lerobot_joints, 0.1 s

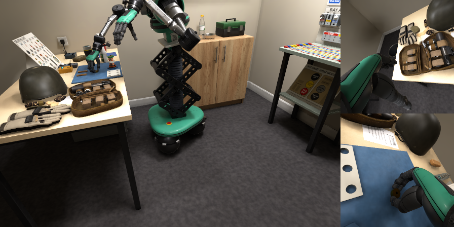R joints 95 16 -117 75 75 -27 28, 576 48 773, 0 1 -100, 71 71 1, 19, tips 16 31 123, 23 64 125, 6 66 125, -10 42 56, -22 42 51. L joints -13 54 57 133 54 -105 33, 346 478 1032, 0 1 -100, -85 -53 -1, 96, tips 15 12 123, 21 -106 124, 4 -106 125, -12 -107 122, -28 -104 102. Torso joints 230. Base. Camera 388 1541 1207, -19 -84 -51, -97 25 -5
{"right_j1.pos": 94.6, "right_j2.pos": 15.5, "right_j3.pos": -116.7, "right_j4.pos": 75.0, "right_j5.pos": 75.3, "right_j6.pos": -27.3, "right_j7.pos": 28.4, "right_grip.pos": 20, "right_thumb_x.pos": 15.8, "right_thumb_y.pos": 30.7, "right_thumb_z.pos": 123.1, "right_index_x.pos": 23.4, "right_index_y.pos": 64.0, "right_index_z.pos": 124.9, "right_middle_x.pos": 6.4, "right_middle_y.pos": 66.1, "right_middle_z.pos": 124.6, "right_ring_x.pos": -9.7, "right_ring_y.pos": 42.3, "right_ring_z.pos": 56.2, "right_little_x.pos": -21.8, "right_little_y.pos": 41.6, "right_little_z.pos": 51.2, "left_j1.pos": -12.8, "left_j2.pos": 54.2, "left_j3.pos": 56.8, "left_j4.pos": 133.4, "left_j5.pos": 54.1, "left_j6.pos": -105.3, "left_j7.pos": 33.5, "left_grip.pos": 100, "left_thumb_x.pos": 15.1, "left_thumb_y.pos": 12.0, "left_thumb_z.pos": 123.1, "left_index_x.pos": 21.1, "left_index_y.pos": -105.7, "left_index_z.pos": 124.2, "left_middle_x.pos": 4.0, "left_middle_y.pos": -106.2, "left_middle_z.pos": 125.3, "left_ring_x.pos": -12.5, "left_ring_y.pos": -106.9, "left_ring_z.pos": 121.5, "left_little_x.pos": -28.1, "left_little_y.pos": -104.4, "left_little_z.pos": 102.2, "t1.pos": 230.5, "forward.pos": 0.0, "left.pos": 0.0, "turn_left.pos": 0.0}

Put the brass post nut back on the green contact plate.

{"right_j1.pos": 94.8, "right_j2.pos": 15.7, "right_j3.pos": -116.7, "right_j4.pos": 75.3, "right_j5.pos": 75.1, "right_j6.pos": -27.3, "right_j7.pos": 28.7, "right_grip.pos": 4, "right_thumb_x.pos": 15.8, "right_thumb_y.pos": 35.1, "right_thumb_z.pos": 122.1, "right_index_x.pos": 22.8, "right_index_y.pos": 62.2, "right_index_z.pos": 124.6, "right_middle_x.pos": 6.2, "right_middle_y.pos": 62.8, "right_middle_z.pos": 123.3, "right_ring_x.pos": -9.8, "right_ring_y.pos": 42.4, "right_ring_z.pos": 56.2, "right_little_x.pos": -21.5, "right_little_y.pos": 41.7, "right_little_z.pos": 51.2, "left_j1.pos": -12.8, "left_j2.pos": 54.2, "left_j3.pos": 56.8, "left_j4.pos": 133.5, "left_j5.pos": 54.1, "left_j6.pos": -105.3, "left_j7.pos": 33.5, "left_grip.pos": 100, "left_thumb_x.pos": 15.1, "left_thumb_y.pos": 12.0, "left_thumb_z.pos": 123.1, "left_index_x.pos": 21.1, "left_index_y.pos": -105.7, "left_index_z.pos": 124.2, "left_middle_x.pos": 4.0, "left_middle_y.pos": -106.2, "left_middle_z.pos": 125.3, "left_ring_x.pos": -12.5, "left_ring_y.pos": -106.9, "left_ring_z.pos": 121.5, "left_little_x.pos": -28.1, "left_little_y.pos": -104.4, "left_little_z.pos": 102.2, "t1.pos": 230.5, "forward.pos": 0.1, "left.pos": 0.0, "turn_left.pos": 0.0}
